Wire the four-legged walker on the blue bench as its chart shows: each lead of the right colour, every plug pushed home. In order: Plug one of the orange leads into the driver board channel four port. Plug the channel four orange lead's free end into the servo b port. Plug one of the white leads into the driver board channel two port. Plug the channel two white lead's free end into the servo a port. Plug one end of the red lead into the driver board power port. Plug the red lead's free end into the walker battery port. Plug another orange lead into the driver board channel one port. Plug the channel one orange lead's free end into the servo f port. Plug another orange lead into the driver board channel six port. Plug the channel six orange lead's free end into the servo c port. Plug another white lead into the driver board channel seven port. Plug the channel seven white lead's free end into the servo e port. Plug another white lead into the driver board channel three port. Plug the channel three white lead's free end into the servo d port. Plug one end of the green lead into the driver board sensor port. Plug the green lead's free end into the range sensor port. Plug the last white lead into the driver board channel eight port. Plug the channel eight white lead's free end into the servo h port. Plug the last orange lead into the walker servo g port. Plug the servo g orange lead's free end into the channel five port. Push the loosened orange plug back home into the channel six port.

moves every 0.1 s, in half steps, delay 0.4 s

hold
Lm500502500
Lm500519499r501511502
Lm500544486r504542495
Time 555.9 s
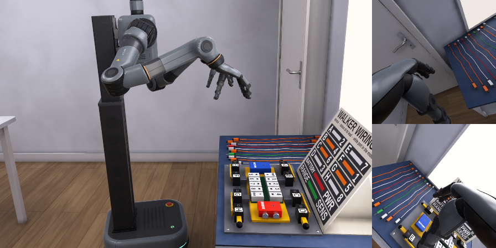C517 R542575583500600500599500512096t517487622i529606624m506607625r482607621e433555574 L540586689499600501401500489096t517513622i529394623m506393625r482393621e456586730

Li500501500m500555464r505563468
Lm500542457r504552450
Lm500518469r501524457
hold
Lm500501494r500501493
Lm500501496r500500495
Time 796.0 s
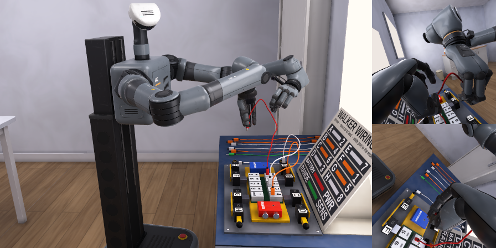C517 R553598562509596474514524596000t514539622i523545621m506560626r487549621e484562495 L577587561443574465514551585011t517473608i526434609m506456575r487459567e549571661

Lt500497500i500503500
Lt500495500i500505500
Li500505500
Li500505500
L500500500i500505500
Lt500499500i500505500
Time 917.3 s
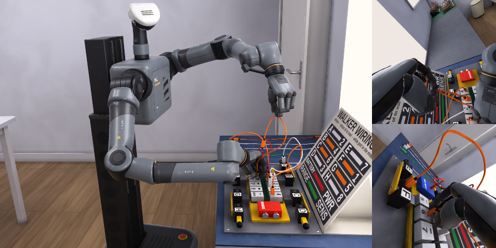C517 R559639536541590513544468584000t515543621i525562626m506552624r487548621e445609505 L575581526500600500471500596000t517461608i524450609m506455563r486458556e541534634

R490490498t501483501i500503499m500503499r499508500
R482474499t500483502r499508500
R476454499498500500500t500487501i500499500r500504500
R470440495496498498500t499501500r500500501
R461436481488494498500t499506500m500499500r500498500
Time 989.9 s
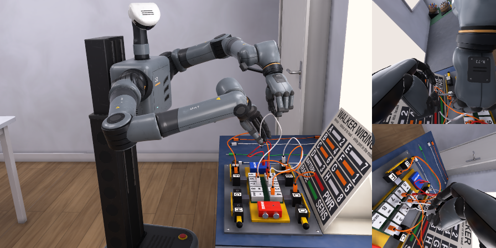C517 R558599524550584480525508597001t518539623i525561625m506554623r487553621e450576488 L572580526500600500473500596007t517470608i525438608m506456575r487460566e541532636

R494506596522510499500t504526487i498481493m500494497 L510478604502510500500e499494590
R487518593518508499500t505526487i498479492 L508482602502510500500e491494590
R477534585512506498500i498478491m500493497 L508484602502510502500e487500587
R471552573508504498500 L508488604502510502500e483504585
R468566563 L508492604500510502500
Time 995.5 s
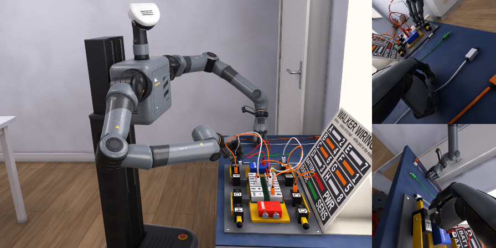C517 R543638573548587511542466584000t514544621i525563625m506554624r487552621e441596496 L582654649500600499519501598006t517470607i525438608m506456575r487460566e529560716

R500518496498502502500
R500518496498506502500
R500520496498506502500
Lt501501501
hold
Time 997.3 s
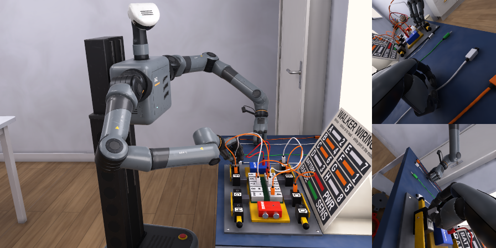C517 R543639573548587513540466585000t514545620i525563626m506554624r487552621e441597497 L582654649500600499519501598000t518465608i525444609m506456575r487460566e529560716

L502504500
Lt500497498i500503497
Lt500492496i499507495m500500497r500500498
R500516496t506519491i498479492m500494497r500501501 L502490500t501489494i499511492r500500497
R500508496t504504498i499490496m500503499r499508501 L504462498t501488494m500500497
R500502496t503486503i500502499m500512501r499515500 L508434498502494500500i499511492m500500497r500500497
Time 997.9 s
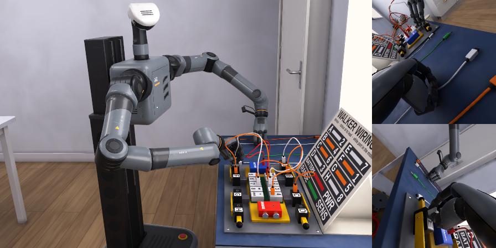C517 R543639572548587513540466585000t514545620i525563626m506554624r487552621e441597497 L582654649500600499519501598000t518462608i524450610m506456575r487460566e529560716

Rt502479503i501506499m500513500 L510416498502488502500m500500497r500500497
Rt503476503i501506499m500513501r499509500 L514408497500484502500m500500497
Rt503476503i501505499m500507500r499506500 L516404497500482500500m500500497r500500497e482454511
R498504496t503477502i500502500m500503500 L518406497500482500500m500500497
R492496496t503478503r500502500 L524408495500482502500m500500497r500499497
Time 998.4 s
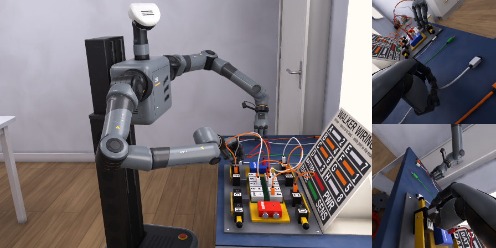C517 R543639572547587512540466585002t515543620i525565625m506558624r486559621e441597496 L583646649500600500517500599000t518462608i524450609m506456571r487460563e527556718

R488488496t503479502m500499500 L532410495500482502500m500500497
R484478501t502484502i500499500 L542414494500482500500
R484464501t500497501 L552420494500482500500m500499498r500499499
R482456503t498510500 L562428492500482500500
R484450503t498513500 L572440489500484500500r500499499e539492465
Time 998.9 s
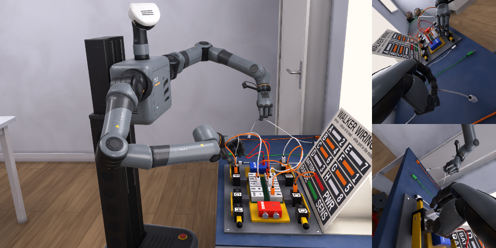C517 R543637572548587512540467586030t517524622i526571624m506571624r485570621e441595496 L587620649500600500500500600000t518461608i524450609m506456566r487459559e522545721

R488442502 L580448489500484500500r500499499e544494456
R492438502 L582454489500486500500e544498452
R492436502 L580460489500486500500
R492436500 L570466491502488500500
R494436500 L554472492502492498500
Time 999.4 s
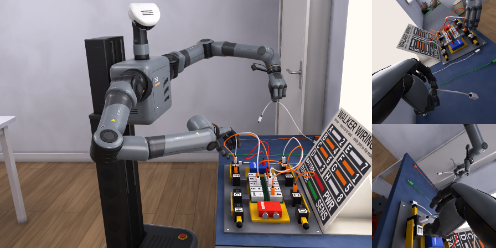C517 R538627572547587512540467585035t517519624i526570624m506570624r485570621e438588492 L603599647499600500483500599000t518461608i524450609m506455563r487458557e527542716

R494436502 L534472495500494498500
R494436502 L516464499
R494436504496498498500 L500446498
R498436506492498498500 L490426490
R504444506486498499500 L483412483e494464492
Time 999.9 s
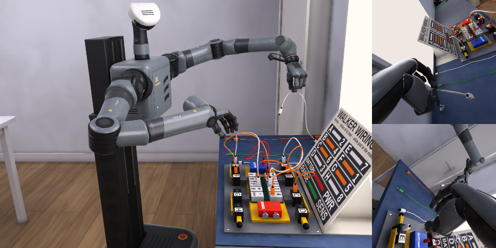C517 R536609572547588511540467585031t517523624i526570624m506570624r485570621e439578489 L623588644499600500472499596000t518461608i524450609m506455563r486457556e538542702

R510458506482496497500 L479410477e494460490
R514474509480494495500 L475410469
R514486511480494495500 L467412463
R514494509480496497500 L460414455
R514496507478496497500 L454416448
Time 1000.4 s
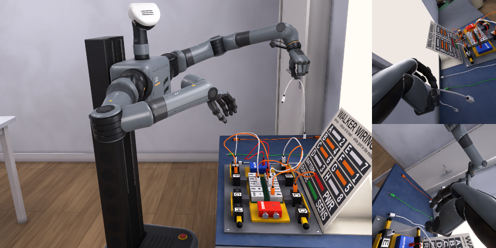C517 R535592573548588506539473588031t517523624i526570624m506570624r485570621e444569487 L623571642499600500471500596000t518461608i524450609m506455563r486457556e539537699

R514496509478496495500 L448424438e489464486
R516496509480496495500 L439436432
R516496509480494497500 L437448428
R514498509478494497500 L437458428
R520500509478496495500 L437472428
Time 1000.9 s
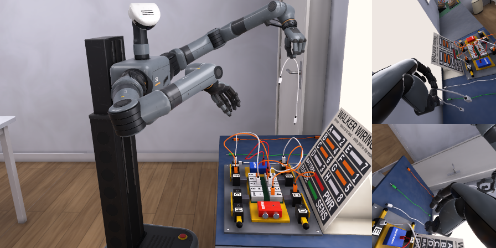C517 R540588575551585491534490593031t517523624i526570624m506570624r485570621e458566487 L613547631499600500470500596000t518461608i524450609m506455563r486457556e537528696

R526498511480496495500 L437488430e496482490
R535500515482496497500 L437498430e496482488
R547504516484496499500 L437500428e499486484
R551506516490496498500 L441500430e501488482
R549506514 L446500438e501488480
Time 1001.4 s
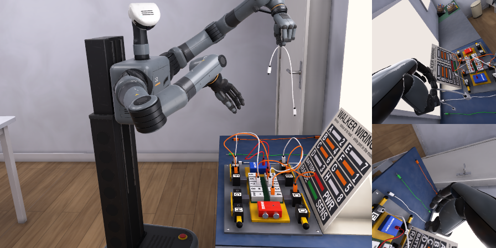C517 R545587577556580476530508595031t517523624i526570624m506570624r485570621e473565491 L596534611499600501470499596000t518461608i524450609m506455563r486457556e536521693

R542504510 L452500446e501488480
R534502509 L458500454e501490482
R528504507 L462500459e501490482
R524504507 L471500467
R516502503 L477500475
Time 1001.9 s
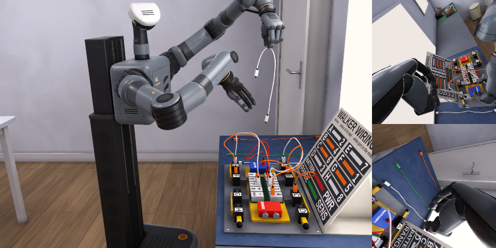C517 R557588581558575468527519594031t517523624i526570624m506570624r485570621e487566497 L580533592499600501470499595000t518461608i524450609m506455563r486457556e535517688

L481500481
L488498488
hold
hold
hold
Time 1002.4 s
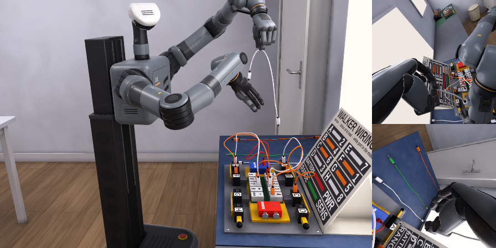C517 R565589583558575468527519594031t517523624i526570624m506570624r485570621e492567501 L570534581499600501470499595000t518461608i524450609m506455563r486457556e535514684

hold
R500500500 L500500500
hold
hold
hold
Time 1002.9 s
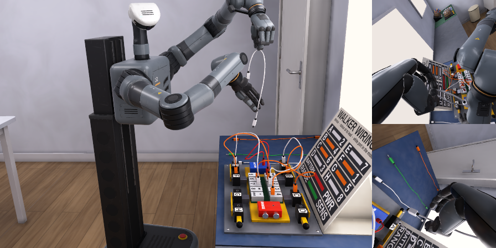C517 R565589583558575468527519594031t517523624i526570624m506570624r485570621e491567501 L569533580499600500470499595000t518461608i524450609m506455563r486457556e535514683

hold
hold
hold
hold
hold
